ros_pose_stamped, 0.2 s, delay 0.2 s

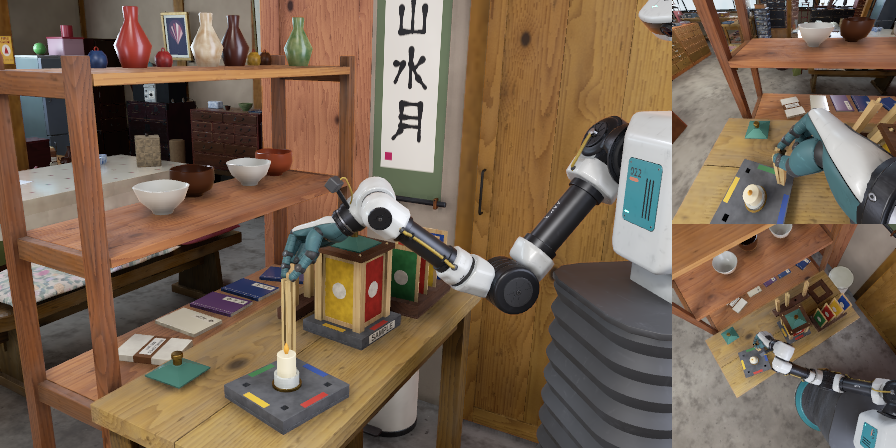R 641 -224 224, 48 37 -80, 61 -79 0, 0, tips 15 35 125, 16 57 126, 6 43 74, -10 40 66, -21 39 59. Base. Camera 708 882 640, -13 -95 -27, -99 14 1
pose: {position: {x: 0.6413, y: -0.2236, z: 0.2242}, orientation: {x: -0.897, y: -0.307, z: -0.301, w: 0.102}}
gripper: {position: 0.0000}
thumb: {thumb_x: 0.0153, thumb_y: 0.0351, thumb_z: 0.1249}
index: {index_x: 0.0160, index_y: 0.0569, index_z: 0.1265}
middle: {middle_x: 0.0062, middle_y: 0.0432, middle_z: 0.0742}
ring: {ring_x: -0.0098, ring_y: 0.0401, ring_z: 0.0658}
little: {little_x: -0.0211, little_y: 0.0386, little_z: 0.0593}
base: {forward: 0.0000, left: 0.0000, turn_left: 0.000}

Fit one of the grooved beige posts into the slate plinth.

pose: {position: {x: 0.6436, y: -0.2233, z: 0.2116}, orientation: {x: -0.897, y: -0.307, z: -0.300, w: 0.102}}
thumb: {thumb_x: 0.0158, thumb_y: 0.0468, thumb_z: 0.1204}
index: {index_x: 0.0177, index_y: 0.0435, index_z: 0.1216}
middle: {middle_x: 0.0061, middle_y: 0.0432, middle_z: 0.0717}
ring: {ring_x: -0.0098, ring_y: 0.0401, ring_z: 0.0633}
little: {little_x: -0.0206, little_y: 0.0391, little_z: 0.0573}
base: {forward: 0.0001, left: 0.0001, turn_left: 0.000}
